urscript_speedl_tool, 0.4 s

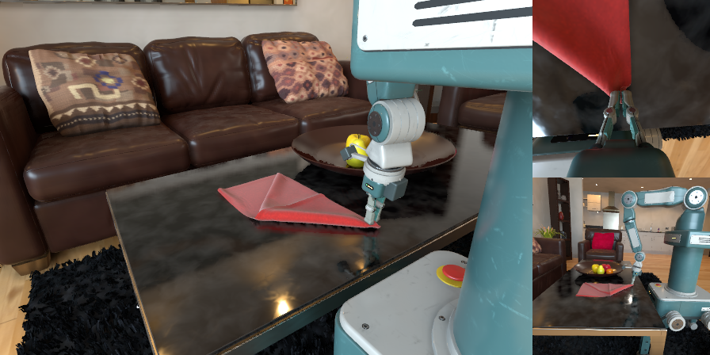R 193 317 542, -5 98 19, 85 -6 52, 2. Base. Camera 790, -2 38 92, 100 5 0

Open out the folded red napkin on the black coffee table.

speedl(in_tool([0.000, 0.000, 0.000, 0.00, 0.00, 0.00]), a=5)
rq_move(148)
set_base([0.000, 0.000, 0.000])
